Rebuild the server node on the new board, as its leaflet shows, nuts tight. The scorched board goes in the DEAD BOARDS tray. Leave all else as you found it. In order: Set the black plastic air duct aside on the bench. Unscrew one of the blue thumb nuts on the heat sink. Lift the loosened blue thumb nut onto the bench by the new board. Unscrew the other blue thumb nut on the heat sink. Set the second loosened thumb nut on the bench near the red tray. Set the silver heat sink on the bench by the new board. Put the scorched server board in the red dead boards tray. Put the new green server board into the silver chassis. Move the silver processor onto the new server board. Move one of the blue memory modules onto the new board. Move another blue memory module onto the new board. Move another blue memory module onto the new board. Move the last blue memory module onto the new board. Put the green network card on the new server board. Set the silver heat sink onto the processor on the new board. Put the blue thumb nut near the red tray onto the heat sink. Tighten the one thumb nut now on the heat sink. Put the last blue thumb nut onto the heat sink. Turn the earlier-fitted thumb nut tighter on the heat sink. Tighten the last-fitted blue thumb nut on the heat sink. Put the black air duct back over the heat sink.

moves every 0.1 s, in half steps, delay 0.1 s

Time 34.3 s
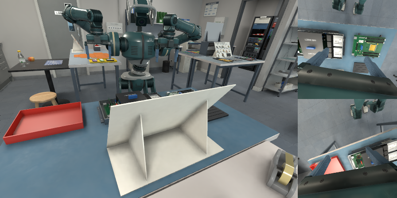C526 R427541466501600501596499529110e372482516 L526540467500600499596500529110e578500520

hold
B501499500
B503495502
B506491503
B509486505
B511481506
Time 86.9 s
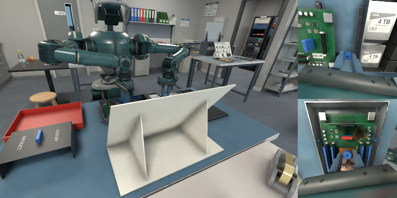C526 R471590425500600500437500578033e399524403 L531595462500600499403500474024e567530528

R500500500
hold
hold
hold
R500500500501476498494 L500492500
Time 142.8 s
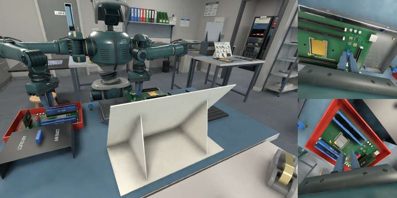C526 R392583390500600500488500401018e326526429 L485580430500600500409500458008e546521475

R518504509500462500500 L410502452
R518506509500462500500 L416508457
R518508509500462500500 L438520468
R516510508500464500500 L462530477
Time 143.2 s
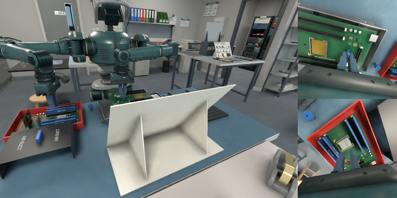C526 R396584392500600500517500402018e328526427 L465581420500600500409500458008e529522461

R513514506500468500500 L483534489
R509518504501474498500 L495528497
R507520503501484498500 L502514501
R504520502500492500500 L502504501
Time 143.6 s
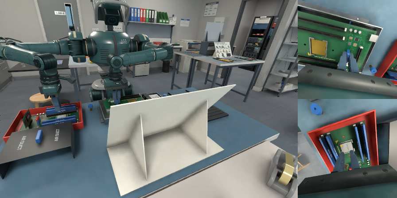C526 R399587394500600501541500409018e330527425 L460587417500600499409499458008e523526458

R500514500
L500498500501500498500
R500500500500500500500
R500500500
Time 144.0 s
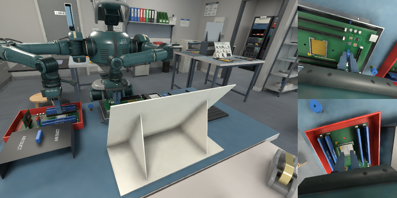C526 R399590394500600501544500410018e330527425 L460588417500600499409499458008e523526458

hold
L500500500
L499504502
L501506503
L501508503
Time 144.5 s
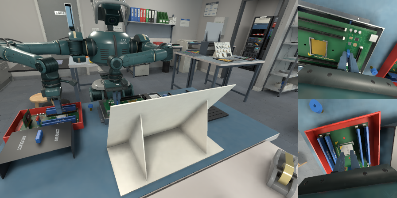C526 R399590394500600501544500410018e330527425 L460589417500600499409500458008e523526458

L500508500
L500510500
L500510500
L502508501
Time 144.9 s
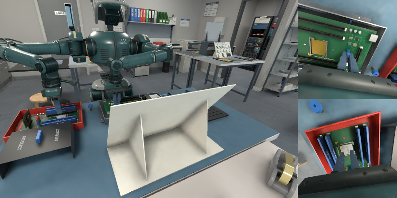C526 R399590394500600501544500410018e330527425 L460591417500600499409500458008e523528458

L502508501
L500508500
L500508500
L500508500
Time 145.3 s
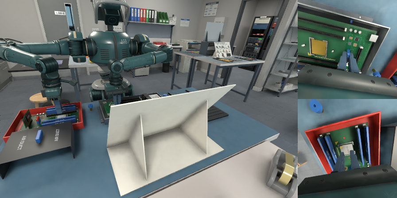C526 R399590394500600501544500410018e330527425 L460593417500600499409500458008e523529458

L500510500
L500508500
L499504502
hold
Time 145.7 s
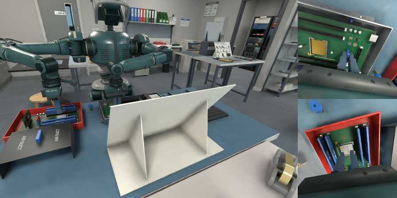C526 R399590394500600501544500410018e330527425 L460595417500600499409500458008e523530458

hold
R500500500500500500536 L500502500
hold
hold
hold
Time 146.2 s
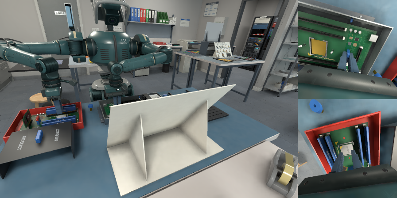C526 R399590394500600501544500410029e330527425 L460595418500600499409500458008e523530458

hold
hold
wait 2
R499502502
R496506503499500502500
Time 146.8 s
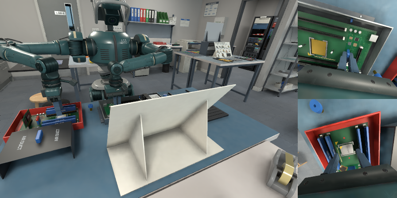C526 R399590394500600501544500410054e330527425 L460595418500600499409500458008e523530458

R496514503
R499524502
R500528500
R501526498
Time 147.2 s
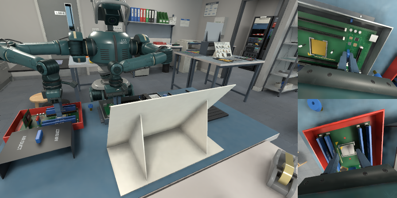C526 R399593395499600500544501410054e330528425 L460595418500600499409500458008e523530458

R500524500
R500520500
R500516500
R500512500
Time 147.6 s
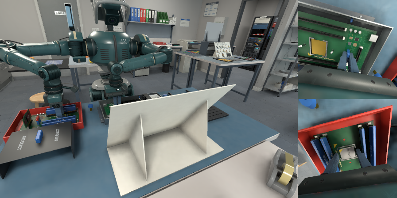C526 R399598395500600500544500410054e331529425 L460595418500600499409500458008e523530458

R500508500
hold
hold
hold
